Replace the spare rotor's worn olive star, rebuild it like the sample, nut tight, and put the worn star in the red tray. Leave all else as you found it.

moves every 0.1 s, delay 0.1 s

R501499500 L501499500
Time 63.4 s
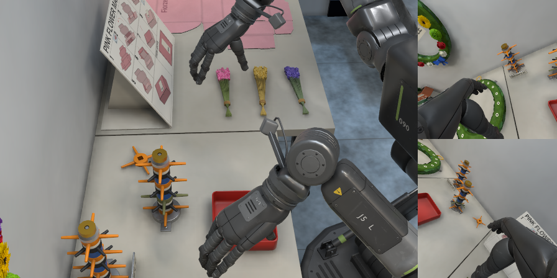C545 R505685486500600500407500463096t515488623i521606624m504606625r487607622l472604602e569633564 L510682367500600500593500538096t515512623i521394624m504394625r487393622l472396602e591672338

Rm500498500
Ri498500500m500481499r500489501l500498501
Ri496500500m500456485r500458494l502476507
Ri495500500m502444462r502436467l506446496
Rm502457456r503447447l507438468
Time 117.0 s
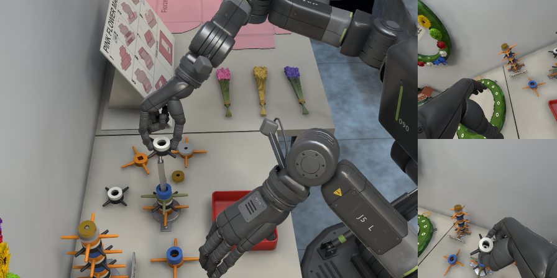C545 R475685429501587450400500497017t515524624i515569625m507544565r490541557l479540552e525661527 L510683367500600500593500538096t515512623i521394624m504394625r487393622l472396602e591672337

R541515524
R542527527e513512535
R535538526r499501499e513516532
R523547522e511520526
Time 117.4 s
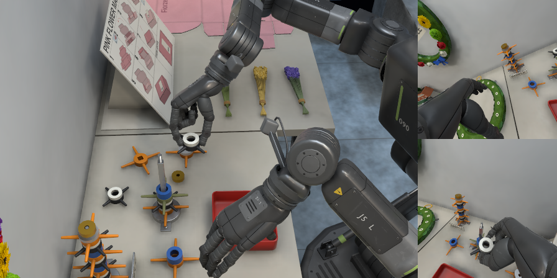C545 R490693439500587450400499498018t515524624i515569625m507545563r490542557l478541551e529664539 L510682367500600500593500538096t515512623i521394624m504394625r487393622l472396602e591672338

R513553519e510522523
R508556517
R509555517
R512553517
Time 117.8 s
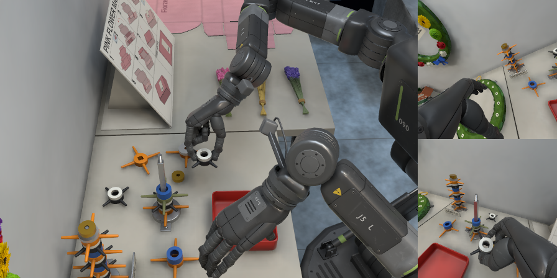C545 R496718447501587450400500497018t515524624i515569625m507545563r490542556l478541551e534675550 L510682367500600500593500538096t515512623i521394624m504394625r487393622l472396602e591672338

R514548516
R513538513
R510526508
R506517504e502504502
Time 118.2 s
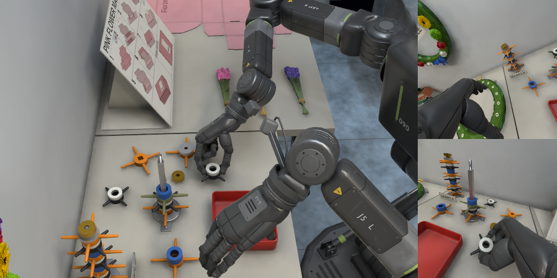C545 R500733452501587450400500497018t515524624i515569625m507545563r490542556l478541551e537682554 L510682367500600500593500538096t515512623i521394624m504394625r487393622l472396602e591672338

R503512501
R501506500
hold
hold
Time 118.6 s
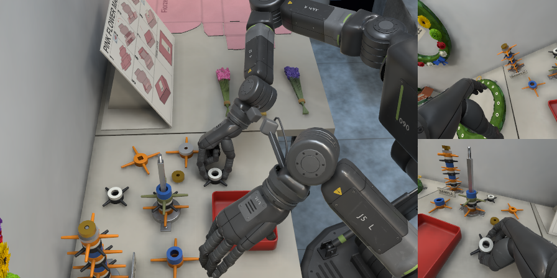C545 R501738453501587450400500497018t515524624i515569625m507545563r490542556l478541551e538683555 L510682367500600500593500538096t515512623i521394624m504394625r487393622l472396602e591672338

Rt500508498i501492498r500501500
R501498499t500503500i500497500
Rt500499500i500501500r500499500
Rt500499500i500501500r500499500
R501497500t500498500i500502500
R501494500t500498500i500502500
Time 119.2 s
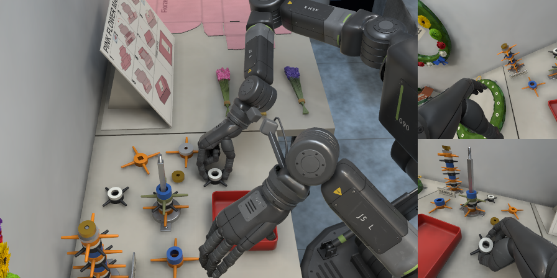C545 R501738453501587450400500497020t515523625i514571625m507545563r490542556l478541551e538683555 L510682367500600500593500538096t515512623i521394624m504394625r487393622l472396602e591672338

R501485500t500494500i500505500m500499502r500500501l500499501
R501474500500501500500i500505500m500499505r500499502l500499504
R497461496500507500500m500498507r500499506l500499503
R492453492500514500500m500499507r500499505l501499506e486482482
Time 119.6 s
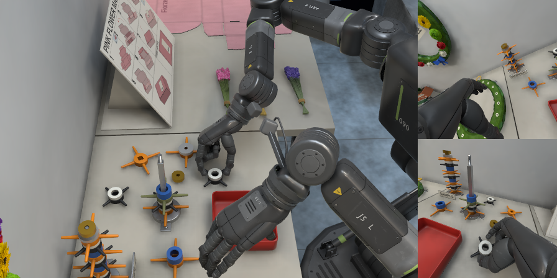C545 R501732453501587450400500498027t515518625i514575625m507544565r490541557l478540552e538681555 L510682367500600500593500538096t515512623i521394624m504394625r487393622l472396602e591672338

R488453486500518500500i501501500m499500506e480480473
R484459484500519500500r500500502l501499504e479480468
R482465482500519500500r500500502l500500502
R480469480500519500500m500500501r500500502
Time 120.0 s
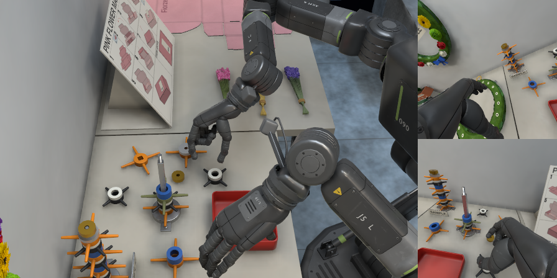C545 R495715449490586451402500520029t515516624i515577625m506543573r490540563l479539558e532674546 L510682367500600500593500538096t515512623i521394624m504394625r487393622l472396602e591672338

R478475477500519500500r500500502
R475481475500519500500r500500502
R473494473500519501500
R472504472500519501500e488498447
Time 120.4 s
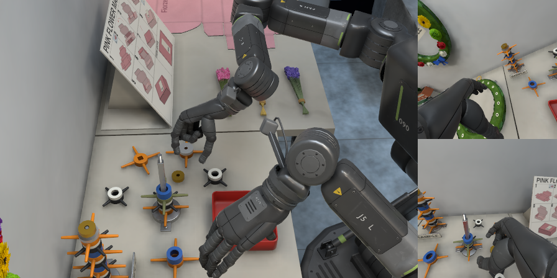C545 R486705440478587455411501545029t515516624i515577625m506543574r490540565l478539559e524669528 L510682367500600500593500538096t515512623i521394624m504394625r487393622l472396602e591672338

R475518474500517501500
R479525479500515500500
R488528488500510500500
R495523495
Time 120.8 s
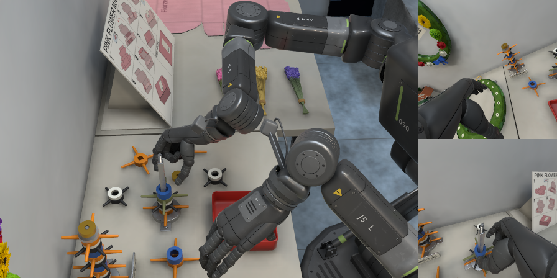C545 R474711429468587462425500566029t515516624i515577625m506543574r490540566l478539559e520671509 L510682367500600500593500538096t515512623i521394624m504394625r487393622l472396602e591672338

R500519500500501501500
R501515501
R501509500
R501503500
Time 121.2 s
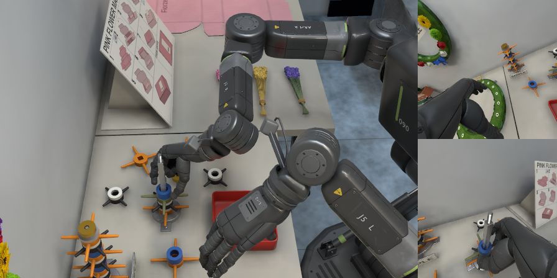C545 R473719428465587464427500569029t515516624i515577625m506543574r490540566l478539559e520675506 L510682367500600500593500538096t515512623i521394624m504394625r487393622l472396602e591672337

hold
hold
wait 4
R501498501
Re500496500
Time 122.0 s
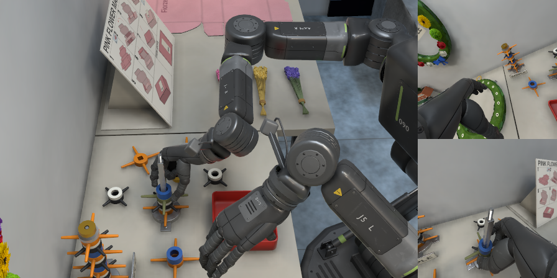C545 R473721428465587464427500569029t515516624i515577625m506543574r490540566l478539559e520676506 L510682367500600500593500538096t515512623i521394624m504394625r487393622l472396602e591672337

hold
R501499501
hold
R500499501t500506500i500494500
Rt500512500i500489500
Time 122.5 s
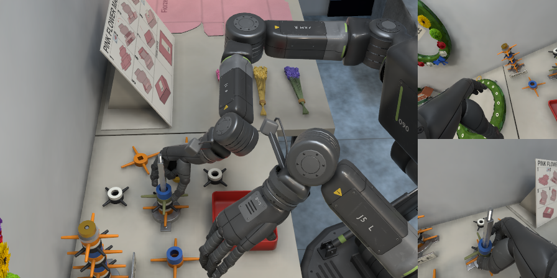C545 R473720428465587464427500569029t515516624i515577625m506543574r490540566l478539559e520675506 L510682367500600500593500538096t515512623i521394624m504394625r487393622l472396602e591672337

R500499501t500512500i500488500
R500498501t500503499i500497499
Rt501506498i501493498m500500498r500500498l501500498
Rt501511497i501489497m500500497r500500497
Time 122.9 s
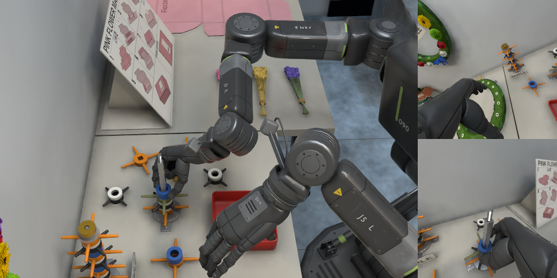C545 R473720428465587464427500569017t515524625i515569625m506543574r490540566l478539559e520675506 L510682367500600500593500538096t515512623i521394624m504394625r487393622l472396602e591672337

R501492501i501490498l501501497
R501481501i501490498m500500497r500500497
R501466500m500500497r500500497l501500498
R501456500m500500497l500500498
